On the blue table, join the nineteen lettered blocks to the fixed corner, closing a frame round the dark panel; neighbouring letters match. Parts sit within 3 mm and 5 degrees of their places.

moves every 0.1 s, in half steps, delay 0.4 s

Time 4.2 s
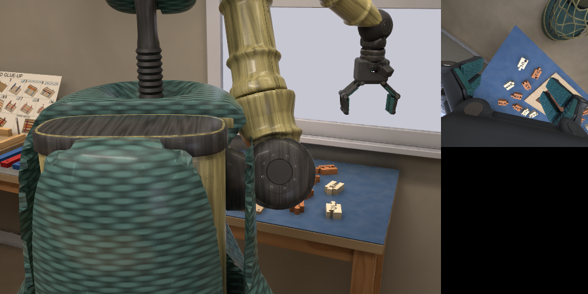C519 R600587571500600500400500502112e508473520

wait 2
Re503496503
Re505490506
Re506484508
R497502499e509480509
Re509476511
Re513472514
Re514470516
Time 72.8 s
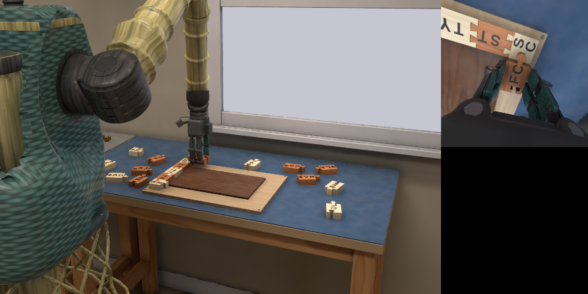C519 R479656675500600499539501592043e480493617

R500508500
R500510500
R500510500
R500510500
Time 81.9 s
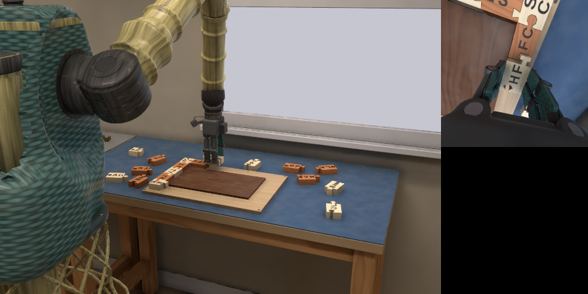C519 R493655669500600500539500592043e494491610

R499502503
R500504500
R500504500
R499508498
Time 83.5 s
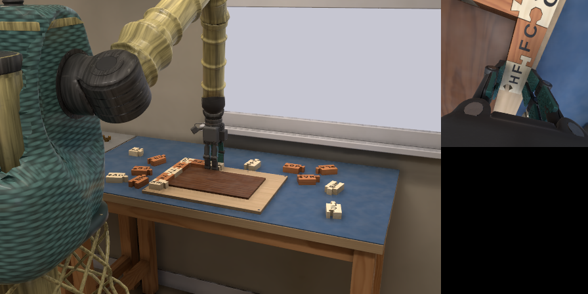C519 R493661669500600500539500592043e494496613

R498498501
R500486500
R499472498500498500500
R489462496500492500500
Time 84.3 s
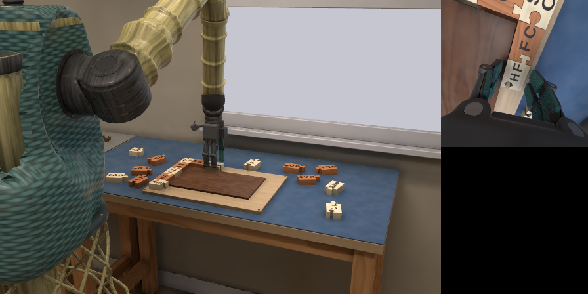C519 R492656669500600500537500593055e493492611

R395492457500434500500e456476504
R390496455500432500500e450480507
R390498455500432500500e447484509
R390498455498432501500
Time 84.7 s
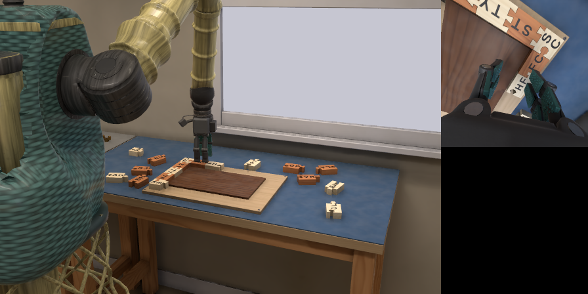C519 R478651663501600500507500600055e488486609

R390500455498432501500
R395504457498434501500
R401508459499440503500
R416516465499448503500e447508515
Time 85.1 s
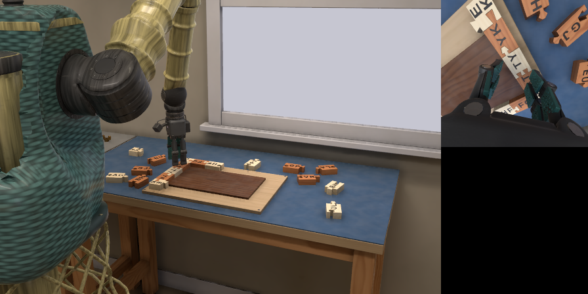C519 R454650653501600500457501590055e475481611

R435522472501458502500e451514518
R457528482501472502500
R474528490500484500500
R488522497
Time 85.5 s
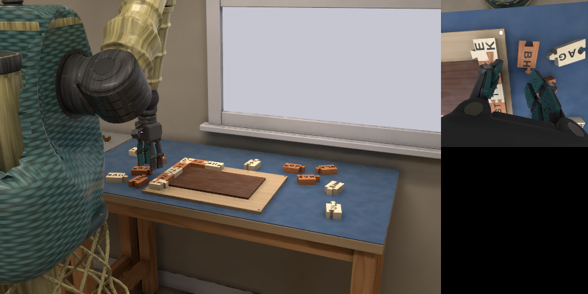C519 R433652644501600499421501561055e460481614

R496512500
hold
hold
hold
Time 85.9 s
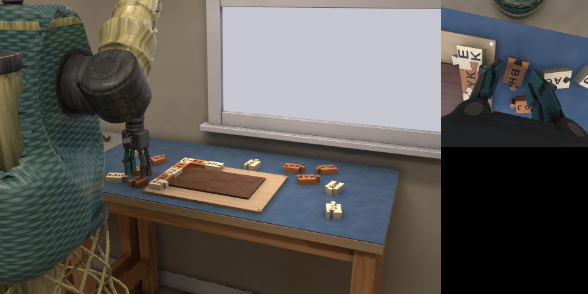C519 R426658641501600500413501549055e452484617

hold
R502506499
R502514499
R502522499
R500526500
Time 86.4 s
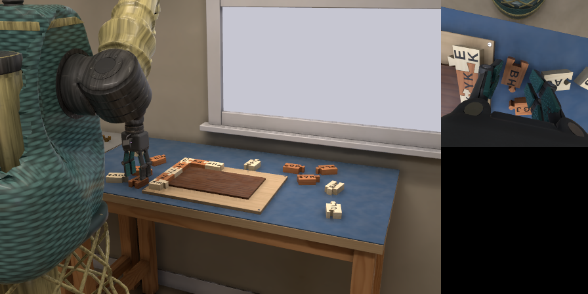C519 R426659641500600500413501550055e451485618

R500518500
R500508500500500500460
R500502500500500500460
R500500500500500500460
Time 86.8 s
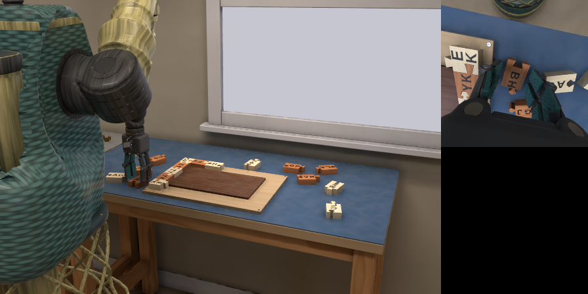C519 R427662641500600499413501550055e449488620

R500500500500500500490
R500498500500500500490
R500484500500500500490
R501466502
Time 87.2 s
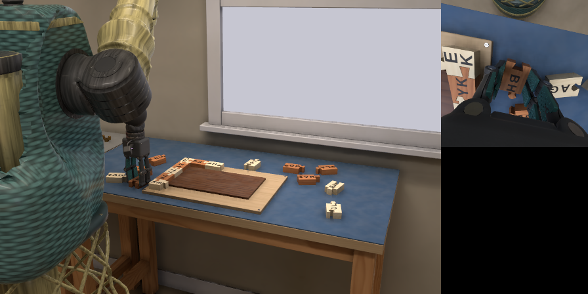C519 R427664641500600499413501550043e448489621

R510454502500492500500e550468475
R526452504500484500500e575470473
R551460512500470500500
R575470521500456500500
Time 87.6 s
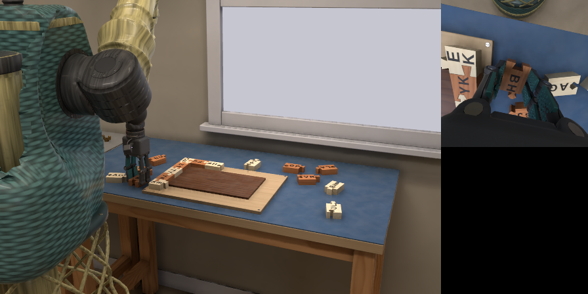C519 R427661641500600500413501550043e450486619

R595484525500444500500
R607492529500436500500e665534461
R611498527500434500500e659544455
R612500529500432500500e643546451
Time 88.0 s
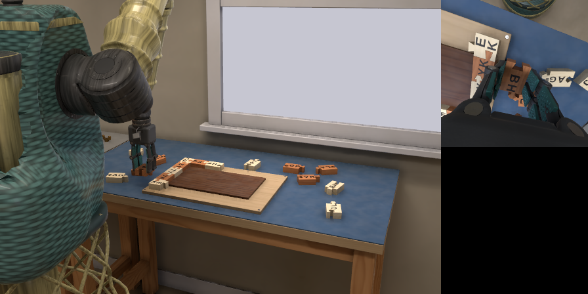C519 R437652644500600500404501529043e471482613

R610500530499432498500e624546449
R611500531501432497500e612550447
R610500530502432499500
R609500528502434499500
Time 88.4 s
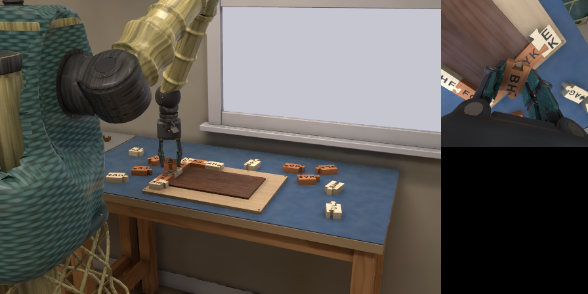C519 R461651650499600499402499480043e506491603

R606502527500436500500e578548450
R597504526500440500500e567548454
R581506523502448499500e547540468
R563510518501460497500e532532479
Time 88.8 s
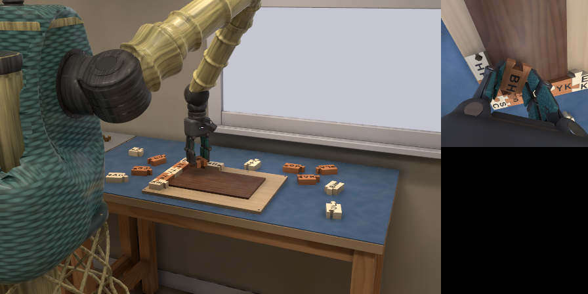C519 R485651657500600499424500435043e529502591

R541510512501472497500
R523510507502484499500
R510508502
R503504501500498500500
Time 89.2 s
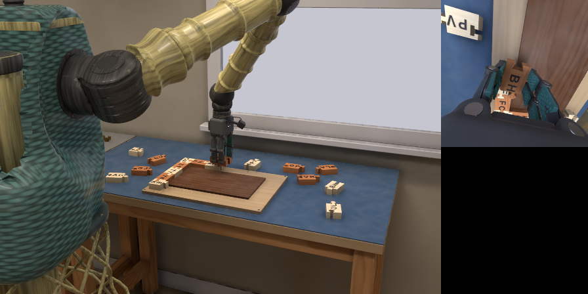C519 R503652662500600499454499411043e541511583

R498502501
hold
hold
hold
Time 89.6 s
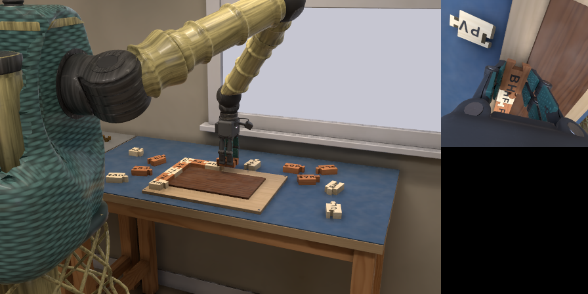C519 R507654663500600500461500408043e542513582

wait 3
R499500498
R502504499
R502506499
R501506497
R499506498
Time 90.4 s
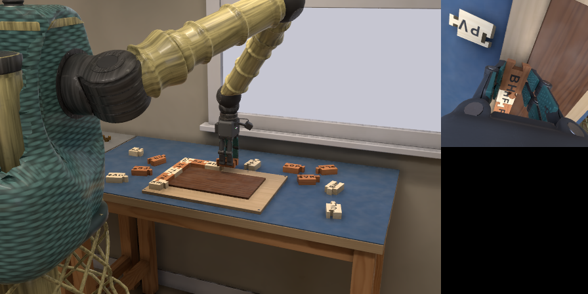C519 R506654663500600499461499408043e542514583

R498504501
hold
R498502501
R500504500
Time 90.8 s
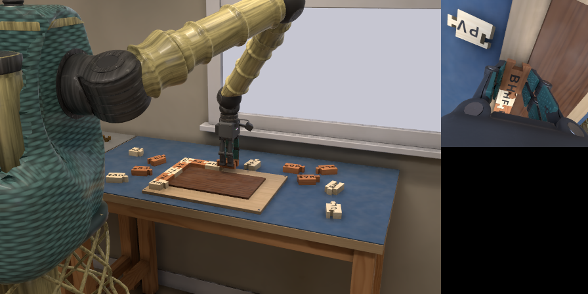C519 R507655663500600499461499408043e542514583

R500508500
R498510501
R498510501
R498510501
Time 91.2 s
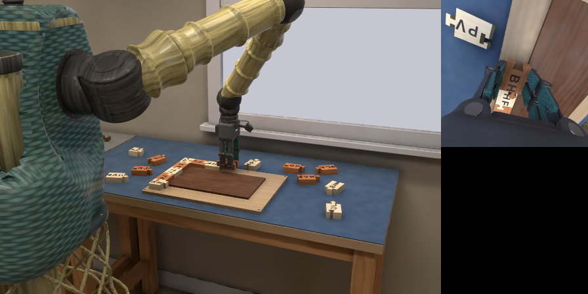C519 R507656663500600499461499408043e542515583

R499510498
R500510500
R498508501
hold
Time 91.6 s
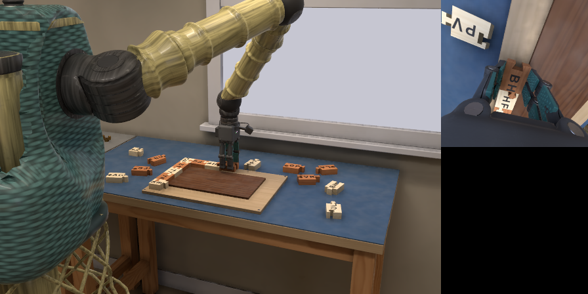C519 R507659663500600499461499408043e542516585

hold
hold
R500500500500500500512
hold
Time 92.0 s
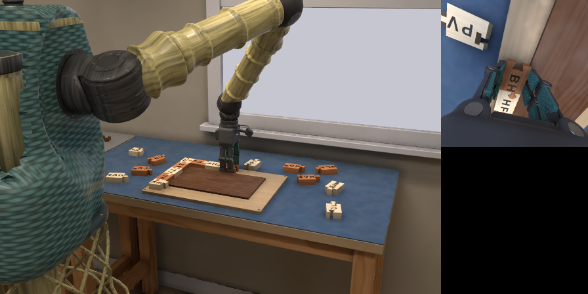C519 R507661663500600499461499408043e541517585

hold
hold
R497492499
R497478499
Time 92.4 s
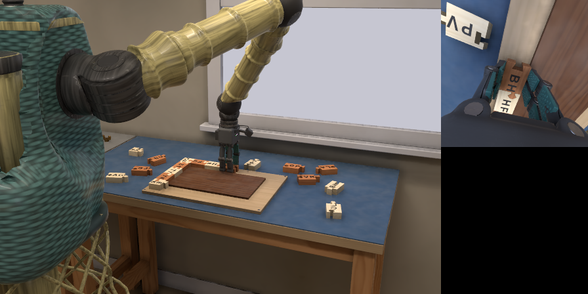C519 R507661663500600499461499408055e541517586

R504466498500504500500e509484481
R515460493500510500500
R535466484500520500500
R558474474500534500500
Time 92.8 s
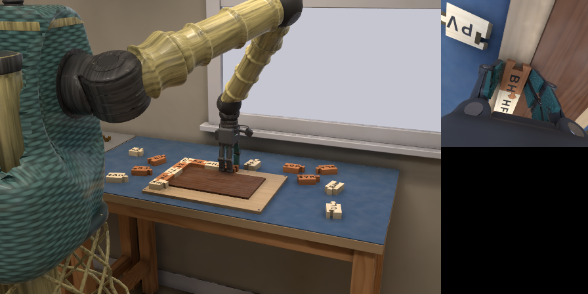C519 R506660663500600499461499408055e541516585

R577482466500546500500e530486445
R595488457500556500500e536494438
R604496453498562501500e534496439
R605498455498562501500e531496442
